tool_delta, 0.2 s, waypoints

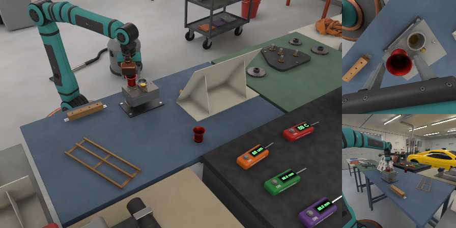R -202 859 1381, 0 100 0, 100 0 5, 68. Base. Camera 1030, 0 62 78, 100 0 0

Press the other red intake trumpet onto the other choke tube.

R500500500 B500500500
